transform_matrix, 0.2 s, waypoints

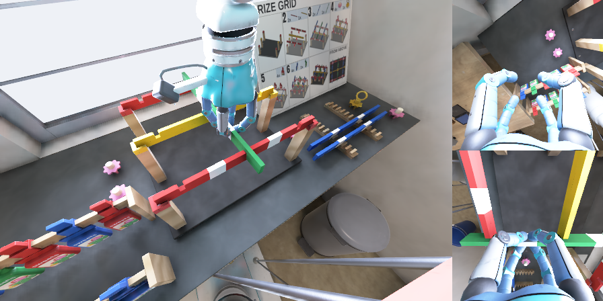R 343 -101 905, 1 -1 -100, 84 -55 1, 9, tips 0 -10 122, 10 0 122, 0 13 122, -12 0 122. L 386 284 1016, 0 0 -100, 45 -89 -1, 49, tips 0 31 123, 31 0 123, 0 -31 123, -31 0 123. Base. Head -20 54. Camera 145 -25 1123, 55 -20 -81, -34 -94 0
right matrix: 0.546 0.838 0.009 0.343 0.838 -0.546 -0.006 -0.101 0.000 0.011 -1.000 0.905; gripper: 0.009; thumb: 0.000 -0.010 0.122; index: 0.010 0.000 0.122; middle: 0.000 0.013 0.122; ring: -0.012 0.000 0.122
left matrix: 0.894 0.447 -0.003 0.386 0.447 -0.894 0.004 0.284 -0.001 -0.005 -1.000 1.016; gripper: 0.049; thumb: 0.000 0.031 0.123; index: 0.031 0.000 0.123; middle: 0.000 -0.031 0.123; ring: -0.031 0.000 0.123
base: 0.000 0.000 0.000
head: -0.350 0.941

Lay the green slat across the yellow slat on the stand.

right matrix: 0.545 0.838 0.003 0.343 0.838 -0.545 -0.002 -0.101 0.000 0.003 -1.000 0.899; gripper: 0.000; thumb: 0.000 0.007 0.111; index: -0.017 0.000 0.101; middle: 0.002 -0.014 0.104; ring: 0.013 0.000 0.104
left gripper: 0.048; thumb: 0.000 0.030 0.123
